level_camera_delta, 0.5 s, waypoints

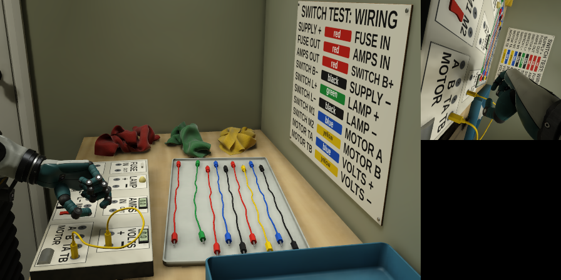R -216 401 770, 68 51 -53, 62 -1 78, 11, tips 18 28 107, 17 65 108, 6 43 74, -10 41 65, -22 39 59. Base. Camera 503, 0 31 95, 100 0 0

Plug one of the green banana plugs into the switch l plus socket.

R512429532514515505499t500501500i500499500m500500500r500499501l500500500
